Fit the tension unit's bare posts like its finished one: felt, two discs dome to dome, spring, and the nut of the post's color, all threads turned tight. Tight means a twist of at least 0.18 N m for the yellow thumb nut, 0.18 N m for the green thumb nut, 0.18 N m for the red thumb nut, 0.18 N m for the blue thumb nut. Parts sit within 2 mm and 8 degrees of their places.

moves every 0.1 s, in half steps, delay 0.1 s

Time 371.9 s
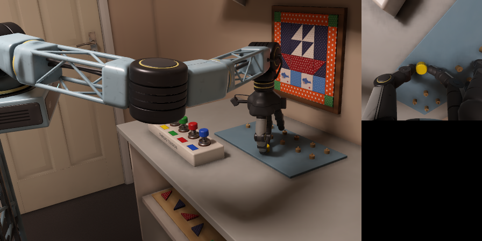C520 R556627527500600500540500592024t500474676i530620661m500522677r470620661e485551436

R500490500t500510497i500492506m500487496r500492506
R500470500i500492506r500492506e502488499
R500442500i500492505r500492505e501478496
R498416501i500492505r500492505e503460497
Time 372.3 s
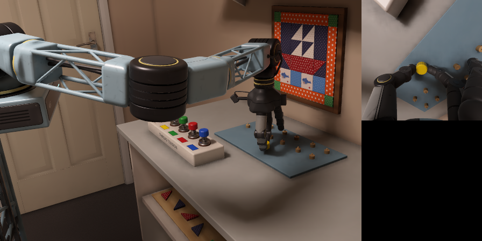C520 R556621527500600500540500592024t500475675i530611668m500523678r470611668e485548436

R488408508500490500500i500492505m500486495r500492505e503452497
R468422522500474500500i500492505r500492505e504456501
R446446539501450502500i500492505r500492504e502468499
R428468549499424503500e504480505
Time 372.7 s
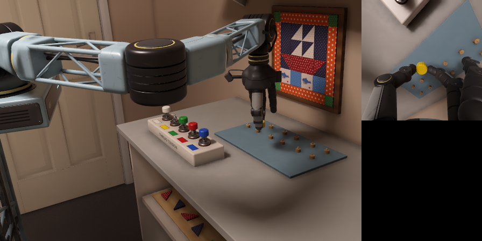C520 R550604531501600500521500598024t500475675i530601674m500523678r470601674e486539435

R423484553498410501500i500496502r500495502e505492509
R427494552500406500500r500496502e506498511
R434500547501404502500e506500511
R437500544499404503500e510498516
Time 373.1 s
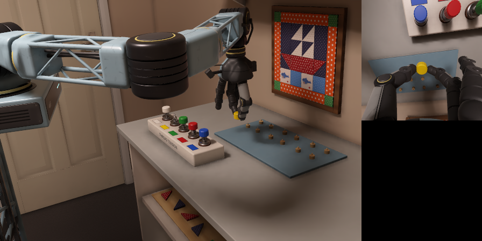C520 R535602542501600500455501589024t500475675i530597676m500523678r470595676e487538437

R439500543499404503500i500499500e509498518
R441498542501406502500e508500516
R445496541501406502500e511496517
R442504540501406502500i500498500e509502520
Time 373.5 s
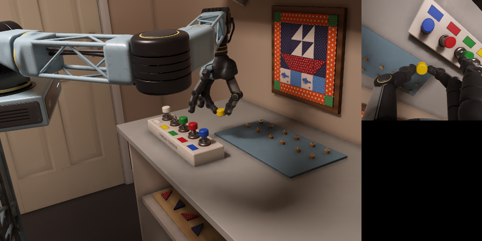C520 R522602550500600500408500539024t500475675i530596676m500523678r470595676e489537440

R443500542500404500500e512500521
R442496540500404500500e511496526
R439502539499406503500e514502527
R443496542501406502500e514498533
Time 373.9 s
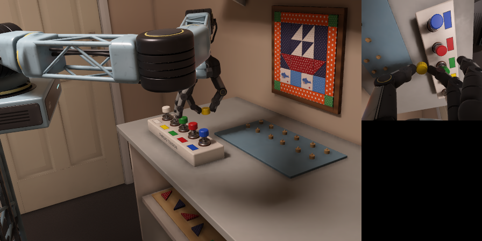C520 R510602559500600500404500470024t500475675i530594676m500523678r470595676e491537445

R435500544500404500500e515502537
R434496547500404500500e517494541
R430502548501412502500e517498541
R432502548501422502500e516504545
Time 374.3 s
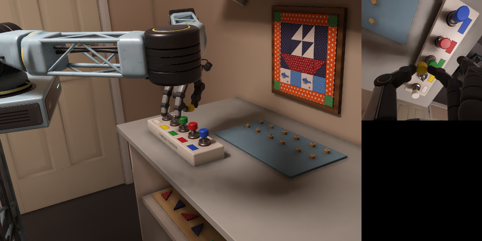C520 R496602569500600500445500416024t500475675i530594676m500523678r470595676e495536454

R440506541501436502500e514508540
R454512531501456502500e511506536
R471516521500474500500e507508521
R483514512500488500500e504512511
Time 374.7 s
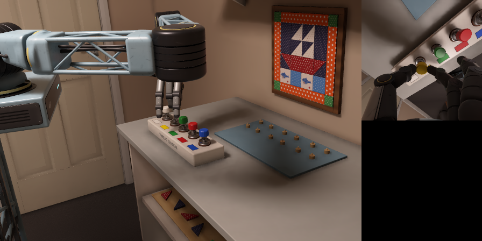C520 R486604576500600500478500403024t500475675i530594676m500523678r470595676e497537461

R491512505501496502500
R496508501501498502500
R500504500
hold
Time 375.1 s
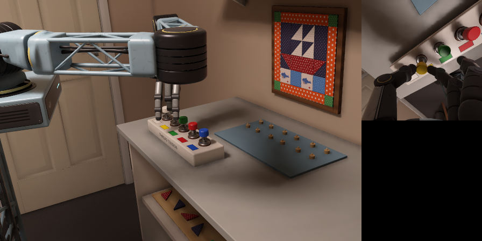C520 R485606577500600500480500402024t500475675i530594676m500523678r470595676e498539462

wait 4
R500502500
R498504501
R498506501
R500506500499500498500
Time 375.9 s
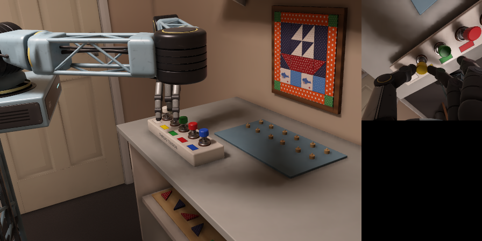C520 R485606577499600500480500402024t500475675i530594676m500523678r470595676e498539462

R500504500
R500502500
R500502500
R500504500
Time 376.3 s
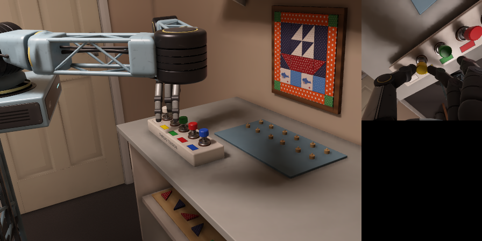C520 R485607577500600499480500402024t500475675i530594676m500523678r470595676e498539462

hold
R500502500
R500502500
R500504500
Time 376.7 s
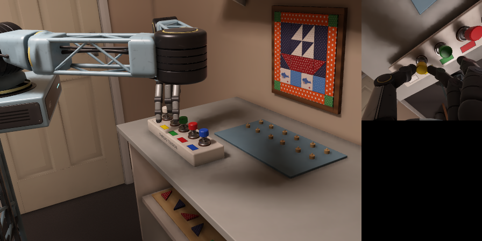C520 R485608577500600499480500402024t500475675i530594676m500523678r470595676e498539462

R500504500
R500508500
R500508500
hold
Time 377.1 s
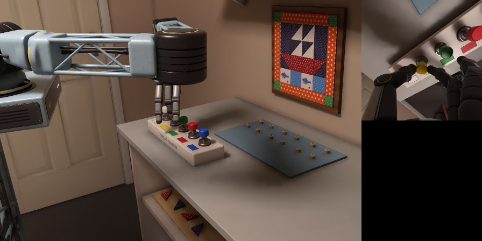C520 R485609577500600500480500402024t500475675i530594676m500522677r470595676e498540462

R500500500
hold
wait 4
R498500501500516500500
R498500501500534500500
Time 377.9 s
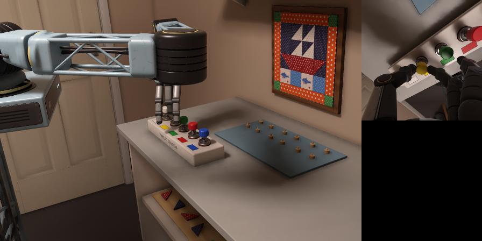C520 R485609577500600500479500402024t500475675i530594676m500522677r470595676e498539462

R500500500500554500500e499510498
R500500500500572500500
R500500500500580500500e499514498
R500500500500582500500
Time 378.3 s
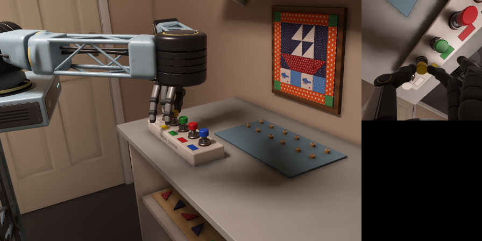C520 R485609577500600499439500420024t500475675i530594676m500522677r470595676e498541462

R500500500500582500500e500508500
R500500500500582500500e499510498
R500500500500582500500e499512498
R501500497500582500500e499508496
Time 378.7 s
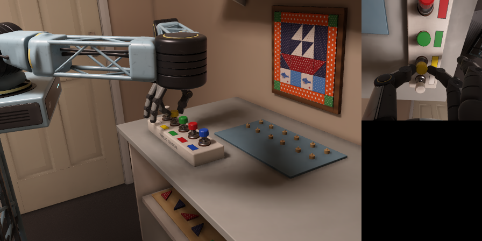C520 R485609577500600500405500469024t500475675i530594676m500523677r470595676e497543462

R499500498500582500500e499510496
R499500498500582500500e499510496
R499500498500582500500e499510503
R499500498500582500500e499508503
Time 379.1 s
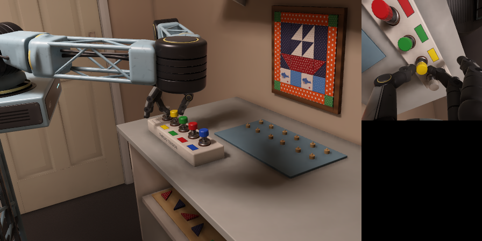C520 R485609577500600500404500528024t500475675i530594676m500522677r470595676e497545462

R501500497500582500500e498512501
R501500497500582500500e498512501
R499500498500582500500e498514501
R499500498500582500500e498514501
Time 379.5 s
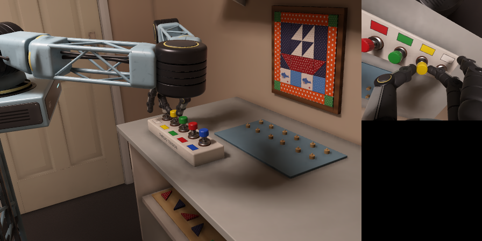C520 R485609577500600500437500578024t500476675i530594676m500523677r470595676e497547462

R499500498500582500500
R499500498500582500500e499510496
R499500496500582500500e497514499
R499500496500582500500e497516499
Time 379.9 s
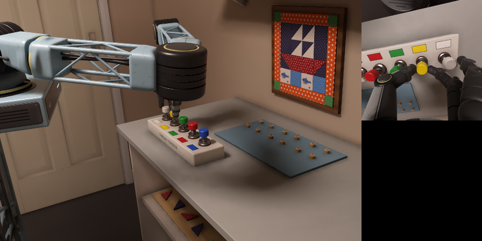C520 R485609577500600500492500600024t500476675i530594676m500523677r470595676e497550462

R499500498500582500500e498512501
R499500498500582500500e498514501
R499500498500582500500e498512501
R499500498500582500500e498512501
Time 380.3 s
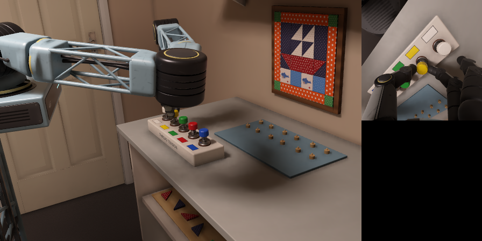C520 R485609576500600500550500586024t500476675i530594676m500524678r470595676e496553462

R499500498500582500500e498516505
R499500498500582500500e497518503
R497500499500582500500e498516505
R497500499500582500500e498514501
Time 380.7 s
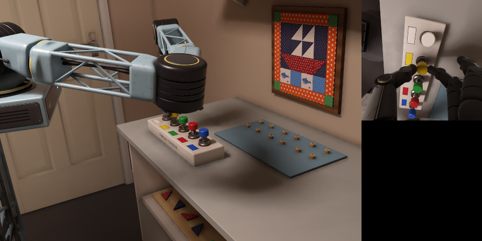C520 R485609577500600500590500543024t500476675i530594676m500524678r470595676e496556463

R499500498500582500500e498516505
R499500498500582500500e497518503
R499500498500582500500e497518503
R499500498500582500500e497516503
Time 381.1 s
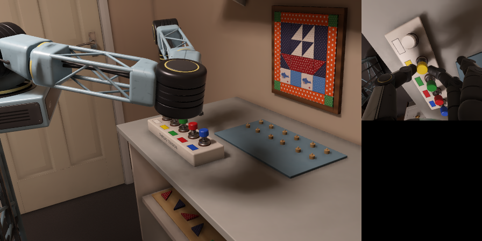C520 R485609577500600500599500484024t500476675i530594676m500524678r470595676e495560463

R500500500500584500500e497518503
R500500500500584500500e497518503
R499500498500582500500e496522506
R499500498500576500500
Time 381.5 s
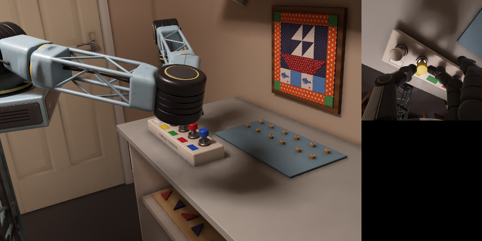C520 R485609577500600500571500430024t500476675i530594676m500523677r470595676e494564464

R500500500500550500500
hold
hold
hold
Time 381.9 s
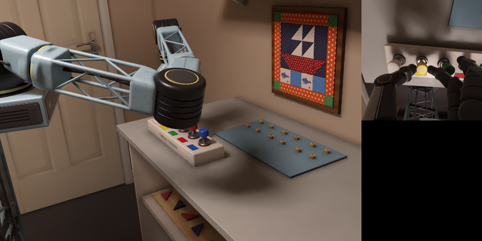C520 R485609577500600500548500412024t500476675i530594676m500523677r470595676e494564464

R499498498500496500500t500504499m500493498
R499498498500490500500t500499500m500499500e505474496
R500500500500474500500m500501500e512436492
R500500500500458500500e514410486
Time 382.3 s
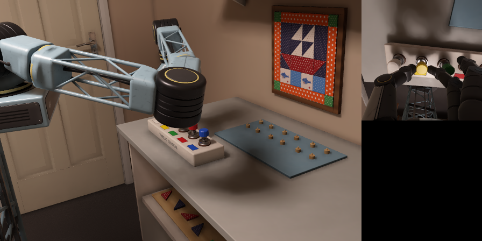C520 R485609577500600500552500415026t500474676i530594676m500523678r470595676e496558463

R502500499500440500500t500499500m500501500
R499498498501424502500t500498500i500502499m500501500r500502499e502468495
R500500500501418502500t500497500i500504498m500503500r500504498e501488496
R500500500500418500500e501490497
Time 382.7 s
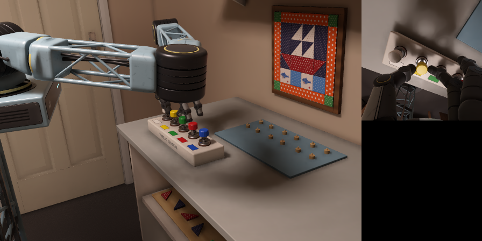C520 R485609577500600500585500448029t500473676i530595676m500525678r470595676e497548462

R500500500500416500500i500509496r500509496e501488497
R500498500500416500500i500514493r500516491e501490502
R500500500500418500500t500499500i500520488r500518489e501490502
R499500498500418500500i500518488r500515490e500490500
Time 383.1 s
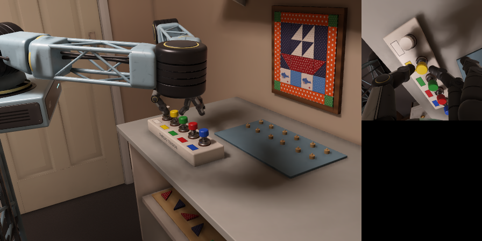C520 R485609577500600500600500506033t500471676i530606670m500528678r470607670e497546462

R499500498500418500500i500513491r500513490e500490500
R499500498500418500500i500509493r500509493e500492500
R500500500500418500500e501490502
R500500500500418500500r500503497e501488502
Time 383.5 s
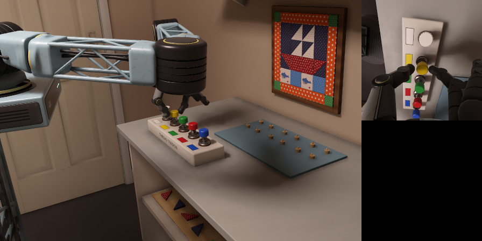C520 R485610577500600500578500562034t500470676i530623658m500528678r470623659e497544462

R500500500500418500500i500502498e501490502
R500500500500418500500i500503497r500502498e501490502
R500500500500418500500r500504496e501490502
R499500498500418500500e500490500
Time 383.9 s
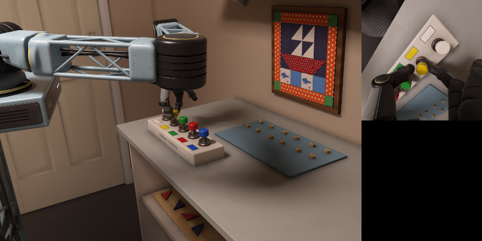C520 R485610577500600500529500596034t500470676i530622659m500528678r470621660e497542462

R501500497500418500500i500504496e499494498
R502498499500418500500e500494500
R500500500500418500500r500503497e500494500
R500500500500418500500e500494500
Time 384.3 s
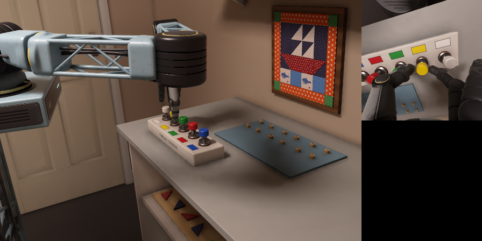C520 R485610576500600500469500595034t500470676i530622659m500528678r470622660e497540462

R500500500500418500500e501490502
R500500500498418501500e502492499
R500500500500418500500r500503497e500494500
R500500500500418500500e500494500
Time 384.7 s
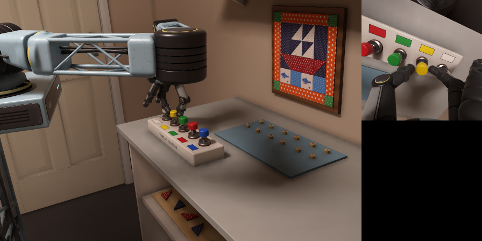C520 R485610576500600500420500560034t500470676i530622659m500528678r470621660e497539462

R500500500500418500500e501492502
R500500500500418500500r500503497e500494500
R500500500500418500500e500496500
R502500499500418500500e501490502
